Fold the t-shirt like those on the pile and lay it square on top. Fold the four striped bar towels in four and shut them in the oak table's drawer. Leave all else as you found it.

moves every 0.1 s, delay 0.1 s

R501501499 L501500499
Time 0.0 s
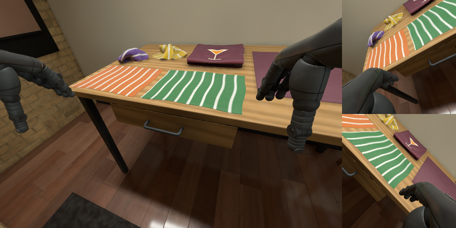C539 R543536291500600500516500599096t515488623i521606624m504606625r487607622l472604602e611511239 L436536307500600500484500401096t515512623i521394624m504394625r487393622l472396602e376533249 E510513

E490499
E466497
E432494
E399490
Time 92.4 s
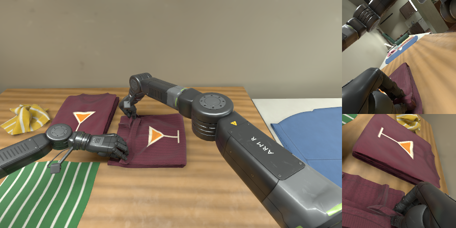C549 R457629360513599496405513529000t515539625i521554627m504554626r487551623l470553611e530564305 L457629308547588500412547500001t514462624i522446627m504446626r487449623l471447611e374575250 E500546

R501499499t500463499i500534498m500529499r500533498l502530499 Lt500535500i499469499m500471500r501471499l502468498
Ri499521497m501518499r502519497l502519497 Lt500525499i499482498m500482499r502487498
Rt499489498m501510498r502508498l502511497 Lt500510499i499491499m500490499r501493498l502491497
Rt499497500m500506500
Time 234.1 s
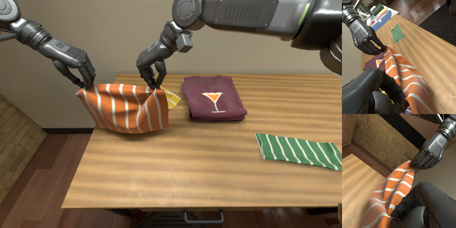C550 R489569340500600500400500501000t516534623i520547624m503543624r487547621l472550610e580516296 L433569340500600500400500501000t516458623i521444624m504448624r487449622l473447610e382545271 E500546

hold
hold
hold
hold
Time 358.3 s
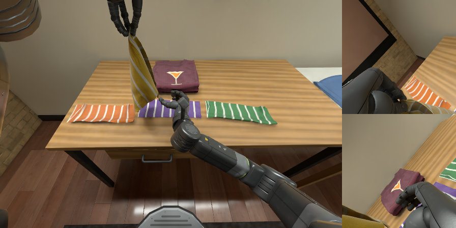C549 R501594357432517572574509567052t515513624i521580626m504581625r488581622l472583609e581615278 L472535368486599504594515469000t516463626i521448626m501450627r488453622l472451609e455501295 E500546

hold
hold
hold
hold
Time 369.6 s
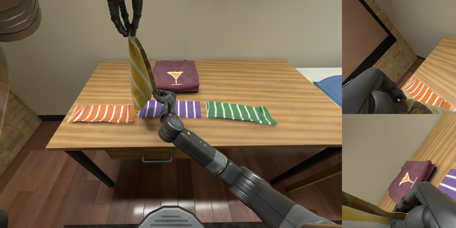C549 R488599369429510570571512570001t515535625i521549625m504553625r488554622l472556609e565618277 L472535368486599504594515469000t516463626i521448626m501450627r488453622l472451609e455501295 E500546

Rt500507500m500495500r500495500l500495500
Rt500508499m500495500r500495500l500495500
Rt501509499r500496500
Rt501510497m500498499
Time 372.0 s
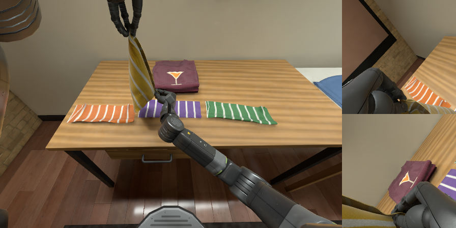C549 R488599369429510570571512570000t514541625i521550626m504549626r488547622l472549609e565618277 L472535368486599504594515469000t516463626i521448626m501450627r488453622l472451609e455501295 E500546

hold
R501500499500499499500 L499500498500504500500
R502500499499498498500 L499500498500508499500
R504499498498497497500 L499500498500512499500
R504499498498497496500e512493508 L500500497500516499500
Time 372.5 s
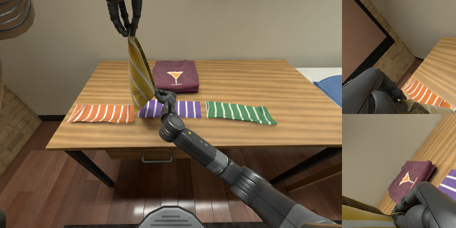C549 R489598369428512569570512571000t514541625i521550626m504549626r488547622l472549609e567617278 L472535368487599505591514462000t516463626i521448626m501450627r488453622l472451609e451499293 E500546

R506498498498497496500 L500501497500518499500
R507498498498497495500 L500501497500518499500
R507497497497496495500 L499501496500517499500
R507497497497496495500 L500501496499518499500
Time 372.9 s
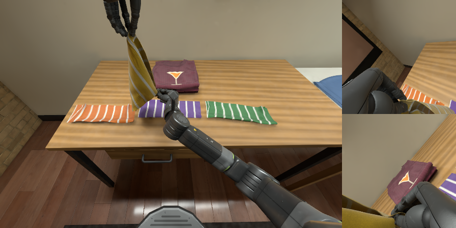C549 R491598369426518565567510573000t514541625i521550626m504549626r488547622l472549609e572615280 L472535367489599508580513441000t516463626i521448626m501450627r488453622l472451609e441496291 E500546

R508496497497496495500 L499500496499518499500
R509496497497496494500 L500501496499518499500
R510496497497495494500 L500501495500518499500
R510495496497495494500 L500501495500518499500
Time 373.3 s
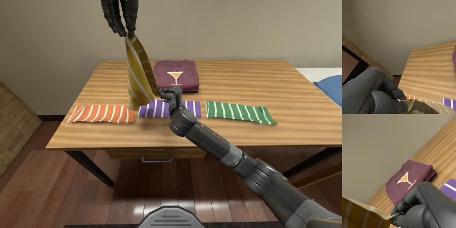C549 R494596367424527560564508577000t514541625i521550626m504549626r488547622l472549609e578611282 L472535366492599509563512423000t515463626i521448626m501450627r488453622l472451609e432496288 E500546

R510495496497496494500 L499501495499518499500e479499493
R510495496497496494500 L499501496499517500500
R510495497497495494500 L499501495499517500500
R511495496497495493500 L500502495499518499500
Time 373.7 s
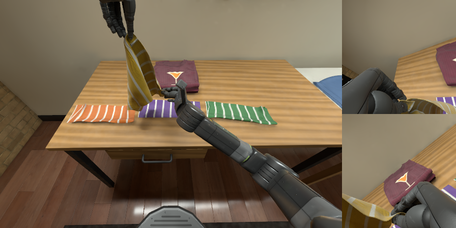C549 R498595366424536554559506580000t514541625i521550626m504549626r488547622l472549609e584607285 L472536365495599510542511410000t515463626i521448626m501450627r488453622l472451609e423497286 E500546

R511494496497495493500 L500502495499518499500
R513494495497495492500e518482508 L500502495500518499500
R514493495497495492500e519481508 L500502494500518500500
R515493494497495492500e519481507 L501502493499518500500
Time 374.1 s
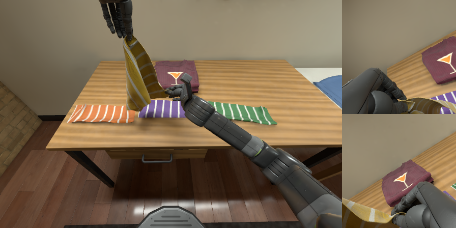C549 R503593364424546547554504584000t514542625i521550626m504549626r488547622l472549609e591601287 L472536363499600510519510402000t515463626i521448626m501450627r488453622l472451609e415500285 E500546

R516493493497495492500 L501503493499518500500
R517492493497495491500 L501504493499517500500
R518491493497494491500 L501504492499517500500
R519490493497494491500 L502504491499518500500e487508497
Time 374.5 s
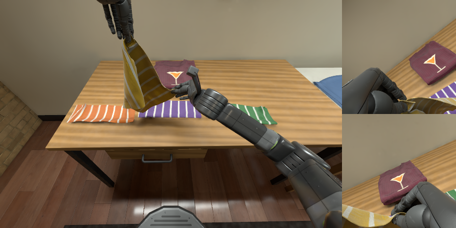C549 R510590362427556539548502587000t514542625i521550626m504549626r488547622l472549609e598594288 L473537361500600508494508401000t515463626i521448626m501450627r488453622l472451609e408504284 E500546

R519490493497494490500 L502505491499518500500e487508497
R519490492497494490500 L502505491499518500500e488509498
R519490492497494490500 L502505490499518500500
R518490491497495490500 L502506490499518500500
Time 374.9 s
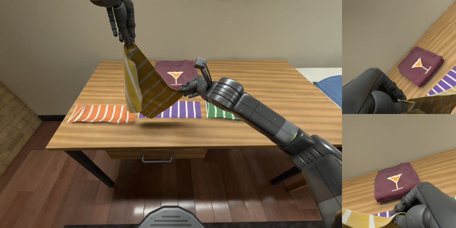C549 R517586359432567531541499591000t514542625i521550626m504549626r488547622l472549609e605587288 L473539358502600507470507405000t515463626i521448626m501450627r488453622l472451609e403508283 E500546

R517489491497495489500 L502506490499518500500
R516489490497494489500 L502507489499518500500
R515489490497494489500 L502506489499518500500
R515489490498494489500 L501507489499518500500
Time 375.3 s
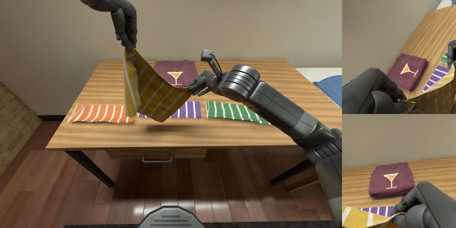C549 R525582355441577523534498594000t514542625i521550626m504549626r488547622l472549609e610579289 L474541354503600505447506415000t515463626i521448626m501450627r488453622l472451609e399514284 E500546

R513489490498494489500 L501507489499518500500
R512490489497494489500 L501509488499517500500e495509501
R510490488497495489500 L502509487500517501500e497506501
R511489488498495489500 L501510486500518501500
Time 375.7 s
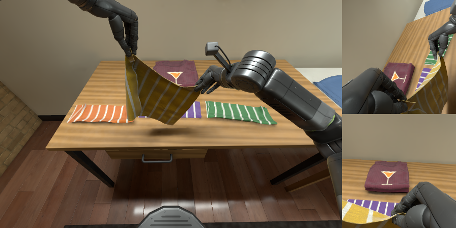C549 R530578351452586516526497597000t514542625i521550626m504549626r488547622l472549609e612572289 L475544350504600503428505431000t515463626i521448626m501450627r488453622l472451609e396518284 E500546

R510488487498495489500 L501512486499518501500
R509488487498494488500e502479504 L501514485499518501500
R508488486498494487500e501478505 L502515485499518501500
R508488485499494488500 L501515484499518501500
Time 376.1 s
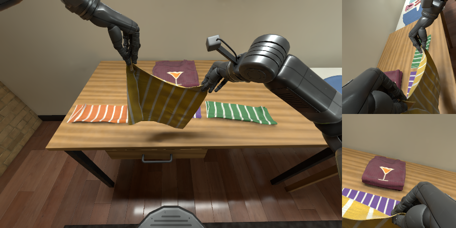C549 R535573346465593510518496598000t514542625i521550626m504549626r488547622l472549609e613565291 L475549344503600502413503451000t515463626i521448626m501450627r488453622l472451609e395523285 E500546

R508488484499495488500 L501516483499518501500
R508488484499495487500 L501516483500518500500
R507488483498494487500 L502518482500518501500
R506488483499494487500e499475503 L501518482500517501500
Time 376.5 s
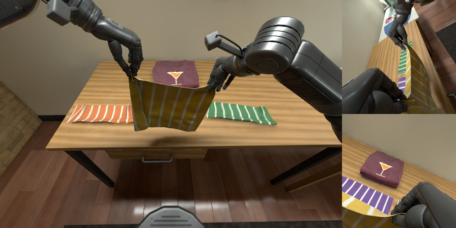C549 R538568340481598507510495599000t514542625i521550626m504549626r488547622l472549609e613559292 L476555338502600501403502474000t515463626i521448626m501450627r488453622l472451609e393528286 E500546

R506488484499494488500e501472501 L501516483500516501500
R505489486500495489500e503471499 L501514485500514501500
R504493488500497492500e502475498 L501512488499511501500
R503495492500498495500e501482498 L500509491499507501500
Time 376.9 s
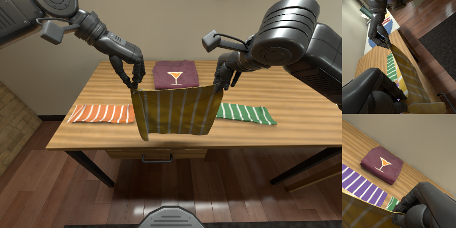C549 R541563334496600505501495600000t514542625i521550626m504549626r488547622l472549609e614548292 L476561332501600500400501495000t515462626i521447626m501450627r488453622l472451609e393532287 E500546

R502498495500499497500e500489499 L500505495500504500500
hold
L499501499
hold
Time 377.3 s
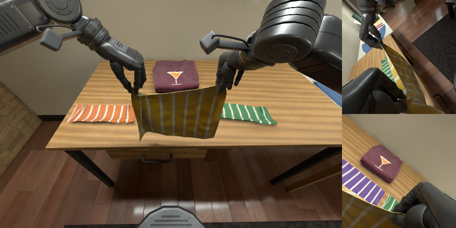C549 R541562332500600505500495600000t514542625i521550626m504549626r488547622l472549609e614546292 L477562330501600500400501501000t515462626i521447626m501450627r488453622l472451609e393533287 E500546

hold
hold
hold
hold
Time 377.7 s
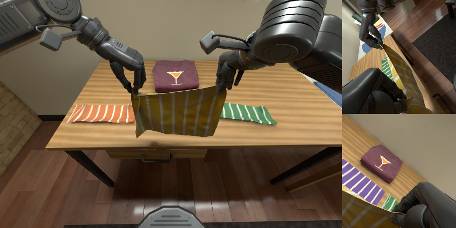C549 R541562332500600505500495600000t514542625i521550626m504549626r488547622l472549609e614546292 L477562330501600500400501501000t515462626i521447626m501450627r488453622l472451609e393533287 E500546

hold
hold
hold
hold
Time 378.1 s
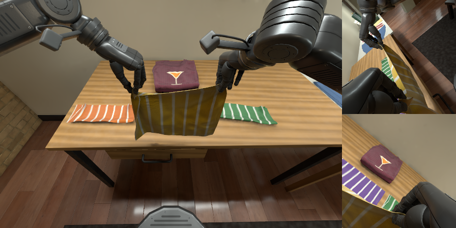C549 R541562332500600505500495600000t514542625i521550626m504549626r488547622l472549609e614546292 L477562330501600500400501501000t515462626i521447626m501450627r488453622l472451609e393533287 E500546

hold
hold
hold
hold
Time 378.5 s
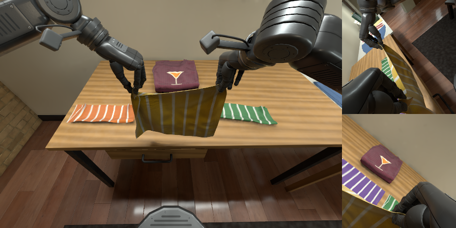C549 R541562332500600505500495600000t514542625i521550626m504549626r488547622l472549609e614546292 L477562330501600500400501501000t515462626i521447626m501450627r488453622l472451609e393533287 E500546

hold
hold
hold
hold
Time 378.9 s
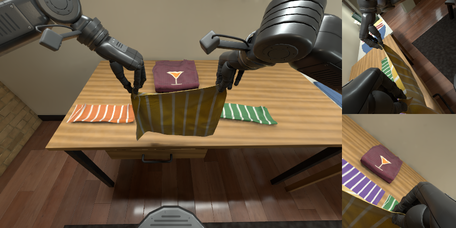C549 R541562332500600505500495600000t514542625i521550626m504549626r488547622l472549609e614546292 L477562330501600500400501501000t515462626i521447626m501450627r488453622l472451609e393533287 E500546

hold
hold
hold
hold
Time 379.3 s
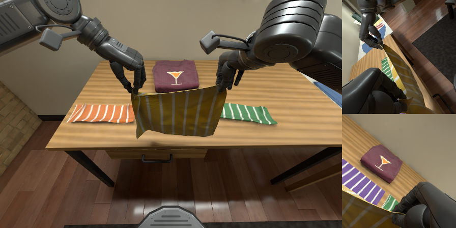C549 R541562332500600505500495600000t514542625i521550626m504549626r488547622l472549609e614546292 L477562330501600500400501501000t515462626i521447626m501450627r488453622l472451609e393533287 E500546

hold
hold
hold
hold
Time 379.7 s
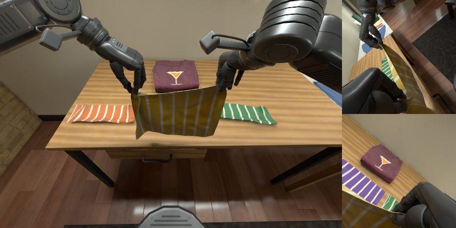C549 R541562332500600505500495600000t514542625i521550626m504549626r488547622l472549609e614546292 L477562330501600500400501501000t515462626i521447626m501450627r488453622l472451609e393533287 E500546

hold
R501506496499500500500 L499506496e497496496
R501512493498500500500 L499512492e496500496
R501519491497500500500 L499519489e495504496
R502524491496500501500 L499524490e494507496
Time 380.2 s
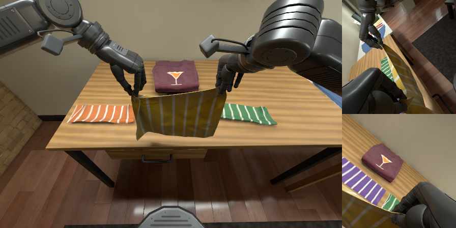C549 R542565331500600504500496600000t514542625i521550626m504549626r488547622l472549609e615547291 L477565328501600500400501501000t515462626i521447626m501450627r488453622l472451609e391534286 E500546

R501525495 L498525494
R501526499 L498526499
R501526505 L499526505
R501525511500501500500 L499525511
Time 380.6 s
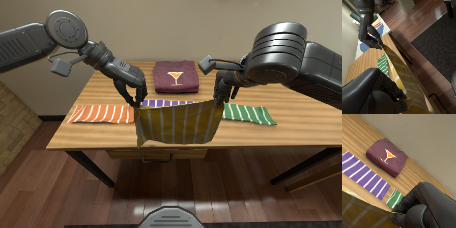C549 R542575329500600500499500600000t514542625i521550626m504549626r488547622l472549609e616553290 L476575327501600500400501501000t515462626i521446627m501450627r488453622l472451609e390538286 E500546

R502524515 L499524515
R501523516 L499523517
R501521518500500500500 L499521518
R501521519 L499520518
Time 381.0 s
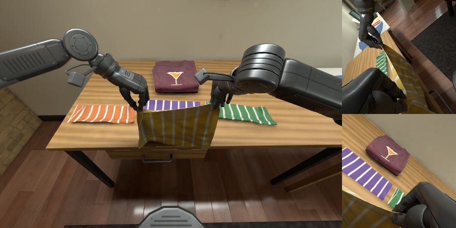C549 R542584335500600500500500600000t514542625i521550626m504549626r488547622l472549609e616557290 L477584333501600500400501501000t515462626i521446627m501449627r488453622l472451609e392542289 E500546

R501520520 L499519519
R501520520 L499519519e509505509
R501520519 L499520520e510503509
R501520519 L499520520e510506509
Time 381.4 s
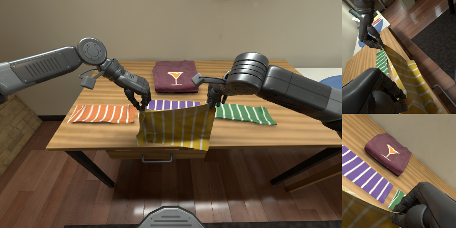C549 R542591343500600500500500600000t514542625i521550626m504549626r488547622l472549609e614561291 L477591340501600500400501501000t515462626i521446627m501449627r488453622l472451609e395545292 E500546

R501519519 L498519519e510508509
R501521518 L498520518e511507509
R501520518 L499520518e512508510
R501519519 L499520518
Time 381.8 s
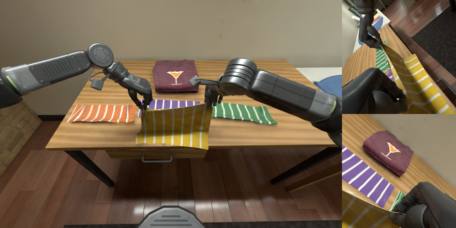C549 R542599350500600500499500600000t514542625i521550626m504549626r488547622l472549609e612564292 L477599348501600500400501500000t515462626i521446627m501449627r488453622l472451609e400549296 E500546

R501522518 L499521518500499501500
R501520519 L499518519
R501521518e494504503 L499520518
R501521518 L498520518
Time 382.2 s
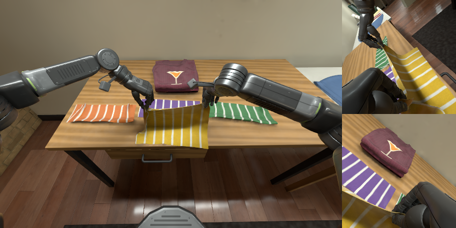C549 R542605357500600500500500600000t514542625i521550626m504549626r488547622l472549609e610567293 L477606355501600500400501500000t515462626i521446627m501449627r488453622l472451609e405553299 E500546

R501519516 L498519516
R502517514 L498517514
R501513511 L499513511
R501510507 L499509508
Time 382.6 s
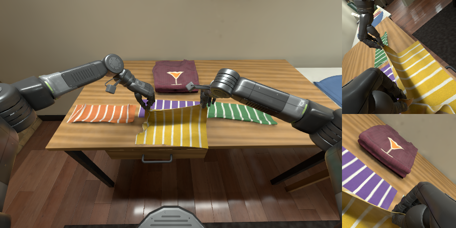C549 R542612364500600500500500600000t514542625i521550626m504549626r488547622l472549609e607570294 L477613361501600499400501500000t515462626i521446627m501449627r488453622l472451609e409557302 E500546

R501506503 L498505504
hold
hold
hold
hold
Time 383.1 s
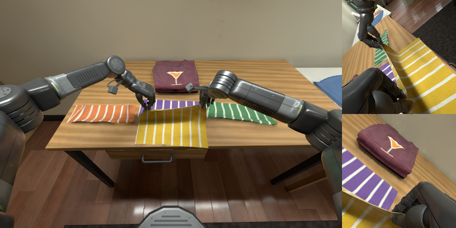C549 R541614365500600500499500600000t514542625i521550626m504549626r488547622l472549609e607570294 L477615363501600500400501500000t515462626i521446627m501449627r488453622l472451609e410558302 E500546

R502502505500501500500 L499501501
R502502509 L499501502
R501502511500502500500 L498501503
R501501509501502500500 L498501503
R501502501502502500500 L498502498
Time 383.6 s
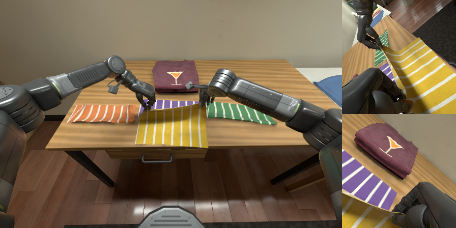C549 R541615368500600499501501600000t514542625i521550626m504549626r488547622l472549609e605570296 L477615364501600500400501500000t515462626i521446627m501449627r488453622l472451609e411558303 E500546

R501502492504501500500 L498502491
R501504483506500500500 L498504485
R501505478508500500500 L498505481e487496493
R501508475509500500500 L498507480e487496493
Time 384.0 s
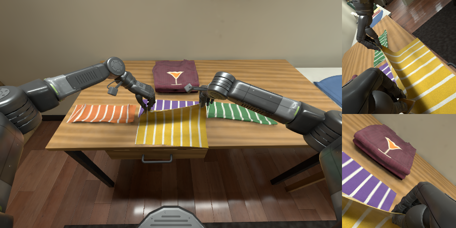C549 R541615365500600505501495600000t514542625i521550626m504549626r488547622l472549609e608572293 L477616360501600500400501500000t515462626i521446627m501449627r488453622l472451609e407558300 E500546

R501509475510501500500 L498508480
R501512475510501500500 L498511481
R501512476511500500500e511509486 L497512482
R501513476511500500500 L498513482
